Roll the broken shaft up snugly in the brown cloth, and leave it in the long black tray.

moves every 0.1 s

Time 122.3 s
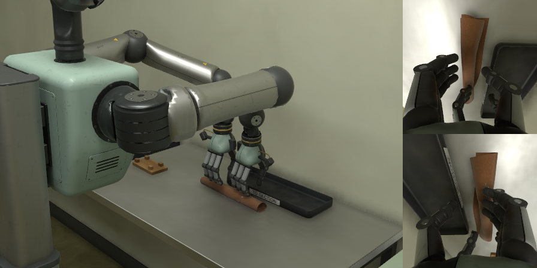C520 R539672630505599509422510438046t500466645i523532646m500530647r477531647e540574553 L518672641502600497576500565044t500532645i523470646m500470647r477470647e448570652

L500517500
L500517500
Rm500504500 L499517500
Rr500502500 L499514500
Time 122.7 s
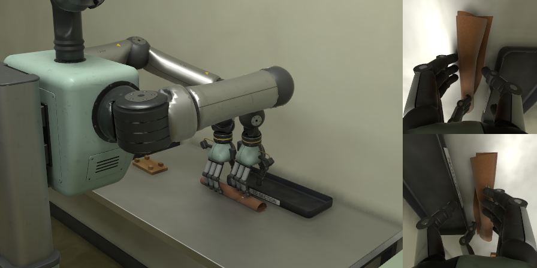C520 R540672630505599509422510438048t500466645i523532646m500531646r477532647e540574553 L518680641502600497576500565044t500532645i523470646m500470647r477470647e449575651

L499510500
Rm500503501 L499504500
hold
hold
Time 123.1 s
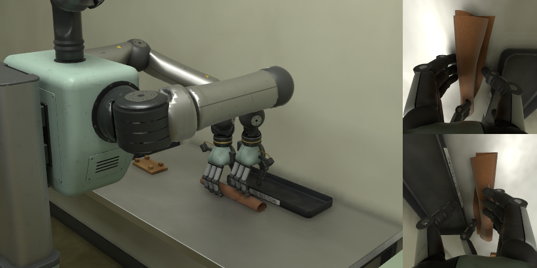C520 R539672630505599509422510438049t500466645i523532646m500532646r477533646e540574553 L518681641502600497576500565044t500532645i523471646m500470647r477470647e449576651

hold
Li500499501
hold
Rr500500501
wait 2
Rt500502500i500499500m500499501r500498500 Lt500498500i500502500m500502500r500503499
R499501499t500504499m500499500 L499499500t500497500i500501500m500501500
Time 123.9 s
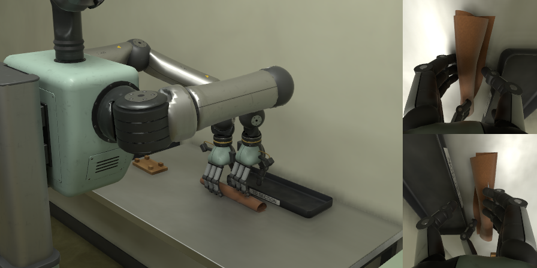C520 R539672630505599509422510438048t500466645i523532646m500532646r477532647e540574553 L518681641502600497576500565044t500531645i523471647m500470647r477470647e449576651

R497497498t500508499i500496500m500497500r500496499 Lt500492498i500504499m500504499r500505499
R495494496499499500500t500501500i500499500m500499500r500499500 Lt500487497i500507499m500507499r500507499
R490495491497498503500 Lt500488497i500508499m500507499
R486499487496497505500r500501500 L499499499t500504502i500499501m500499501r500498501
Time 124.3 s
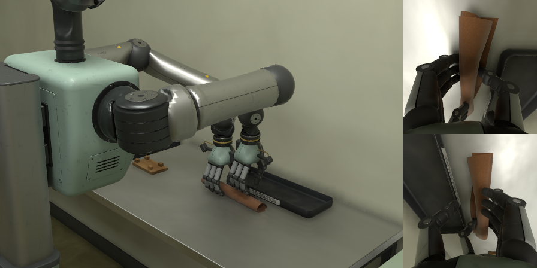C520 R537671628503600507423507436043t500470644i523530646m500530647r477530647e541573553 L518681642502600497576500565029t500522643i523475646m500475646r477476646e449576651

R486501487496497504500r500501500 Lt500508502
R488502490496498504500 Lt500509502i500496501r500496501
R493501494 Lt500504501r500499500
Lt500501500
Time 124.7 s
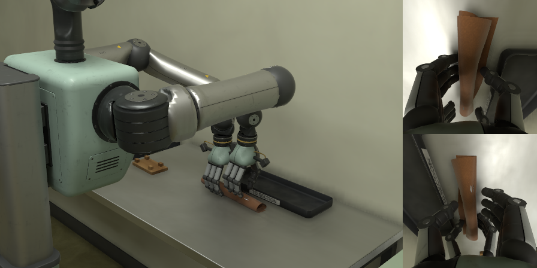C520 R533672624498600502425500434044t500469645i523530646m500530647r477530647e541574553 L518681641502600497576500565039t500530645i523473647m500473647r477472647e449576651

R499499499 Li500498500
hold
Li500498500
hold
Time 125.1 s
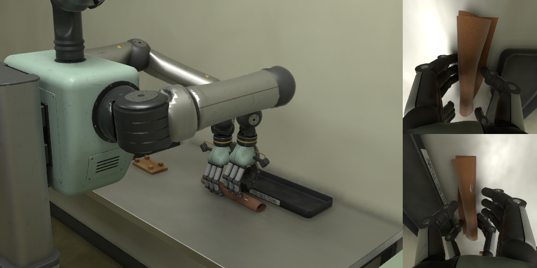C520 R533672624498600502425500434044t500469645i523530646m500530647r477530647e541574552 L518681641502600497576500565039t500529645i523472647m500473647r477473647e449576651

hold
R498499500
hold
hold
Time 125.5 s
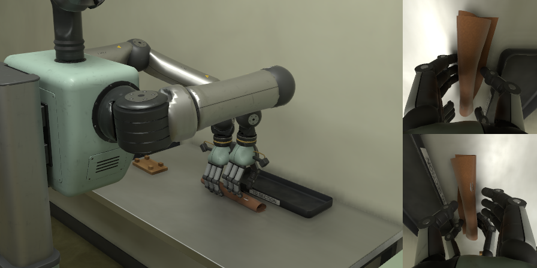C520 R532672624498600502425500434044t500469645i523530646m500530647r477530647e541574553 L518681641502600497576500565039t500529645i523472647m500472647r477473647e449576651

Li500499500
hold
R500503500
R502509500
R502513500 Li500500501
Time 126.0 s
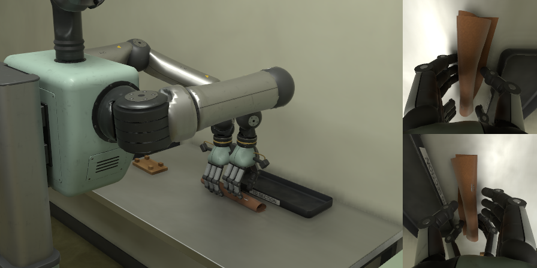C520 R533673624498600502425500434044t500469645i523530646m500530647r477530647e541575553 L518681641502600497576500565039t500529645i523472646m500472647r477473647e449576651

R501515500
R500514500
R499514499e498517502
R499509499
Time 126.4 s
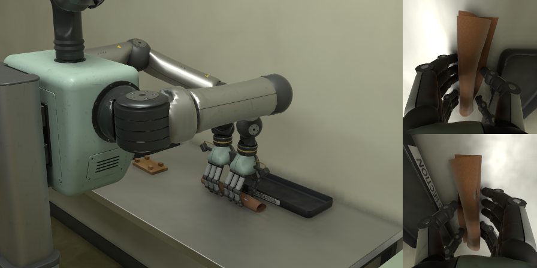C520 R533680624498600502425500434044t500469645i523530646m500530647r477530647e540580554 L518681641502600497576500565039t500529645i523472647m500472647r477473647e449576651

hold
Li500501500
Li500501499
Rt500499500i500501501
Rt500503500i500498501m500497500r500496500 Lt500497500i500505500m500504500r500504500
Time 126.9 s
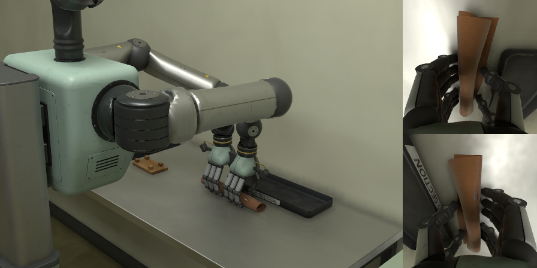C520 R533681624498600502425500434044t500469645i523530646m500530647r477530647e540581554 L518681641502600497576500565039t500529645i523473647m500472647r477473647e449576651

R499500499t500506500i500494500m500493500r500493500 L499499499t500493500i500507500m500506500r500507500
R499499499t500510500i500491500m500490500r500490500 L499499498t500490500i500510500r500505500
R500499499t500511500i500488500m500490500r500490500 Lt500495500i500505500m500506500r500506500
Rt500504500i500494500m500495500r500495500 Lt500495500i500505500m500506500r500506500
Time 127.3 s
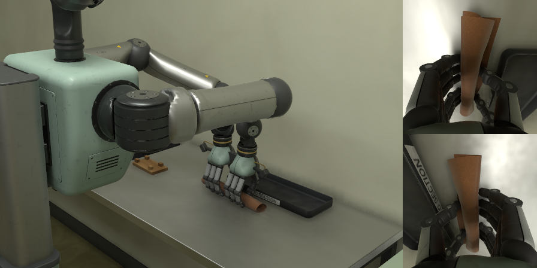C520 R533681624498600502425500434028t500476645i523522646m500521647r477522647e540581554 L518681641502600497576500565029t500524645i523478647m500477647r477477647e449576651

Rt500504500i500496500m500496500r500495500 Lt500494498i500504499m500504499r500504499
Rt500505499m500497499r500496499 Lt500483494i500509497m500509497r500509497
R500500499t500515495i500493498m500492497r500491497 Lt500474489i500514495m500514495r500514495
Rt500524490i500488496m500487495r500486495 Lt500474489
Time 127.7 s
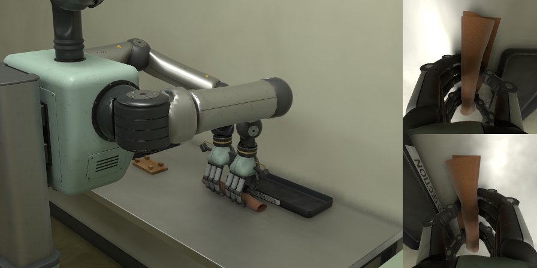C520 R533681624498600502425500434025t500477645i523519646m500520647r477521647e540581554 L518681641502600497576500565027t500524645i523479647m500479647r477478647e449576651

Rt500524490m500487496r500485495 Lt500475490m500513496r500513496
R499499498500501500500t500520492i500491497m500489497r500488496
Rr500488496
hold
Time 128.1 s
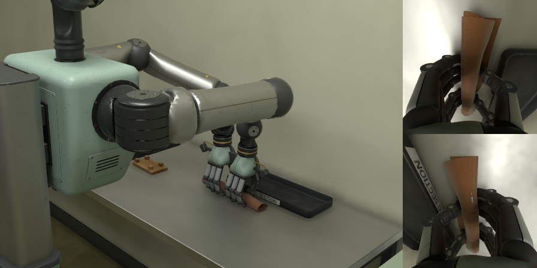C520 R534681624498600502424500435022t500479644i523518646m500518646r477521647e540581554 L518681641502600497576500565027t500523645i523479647m500479647r477479647e449576651

hold
hold
Rt500518493m500491497
Ri500492498
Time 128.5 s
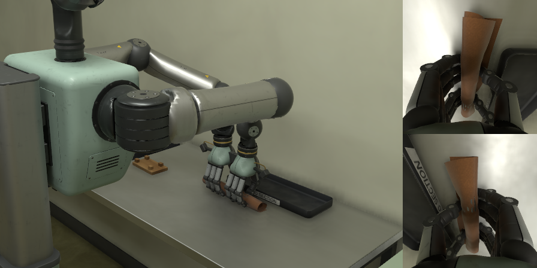C520 R534681624498600502424500435021t500479644i523517646m500518646r477521647e540581553 L518681641502600497576500565027t500523645i523479647m500479647r477478647e449576651

Ri500493498 L499499499
Rt500517493
Rr500489497
hold
Rt500517494
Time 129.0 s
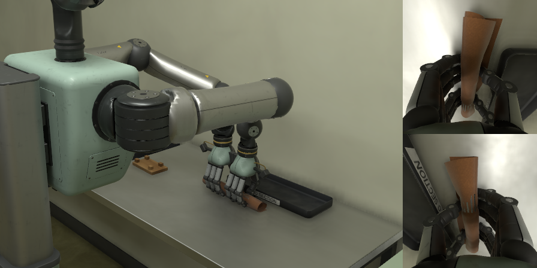C520 R534681624498600502424500435021t500480644i523517646m500518646r477521647e540581553 L518681641502600497576500565027t500523645i523479647m500479647r477479647e449576651

hold
Rm500492497
hold
Rt500516494
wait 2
Ri500494498
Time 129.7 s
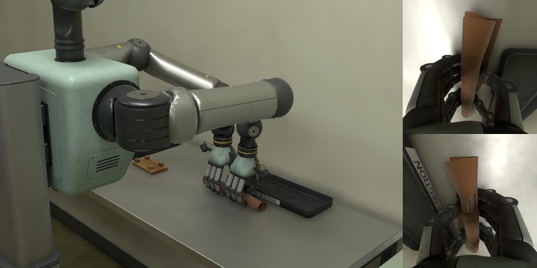C520 R534681624498600502424500434021t500480644i523517646m500518646r477521647e540581553 L518681641502600497576500565027t500523645i523479647m500479647r477479647e449576651

hold
hold
hold
hold
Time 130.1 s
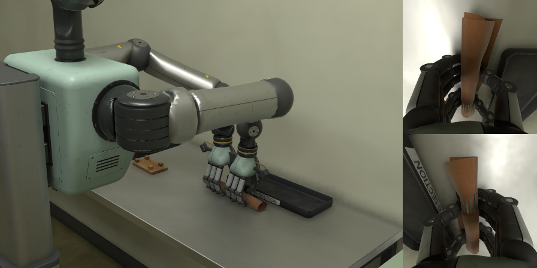C520 R534681624498600502424500434020t500480644i523517646m500518646r477520647e540581553 L518681641502600497576500565026t500523645i523480646m500479647r477479647e449576651

Rt500515494m500492498 Lt500476490i500513496
Rr500490497 Lt500477490r500512496
Lt500478491i500512497m500511496
Lr500511496
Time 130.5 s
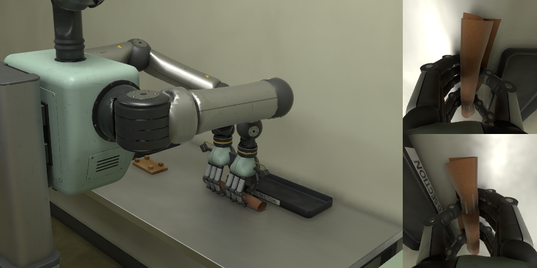C520 R534681624498600502424500434019t500480644i523517646m500518646r477520647e540581553 L518681641502600497576500565024t500522645i523480646m500480647r477479647e450576651

Rt500514495 Lt500479492
hold
Rm500493498 Lr500511497
Lt500480492i500511497
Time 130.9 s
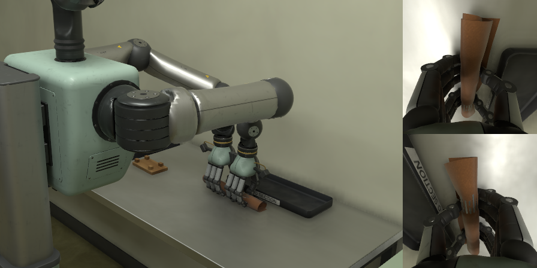C520 R534681624498600502425500434020t500480644i523517646m500517646r477520647e540581553 L518681641502600497576500565024t500522645i523480647m500480646r477479646e450576650

hold
hold
Rt500513495 Lm500510497r500510497
R499496499 L499496499t500481492i500510497
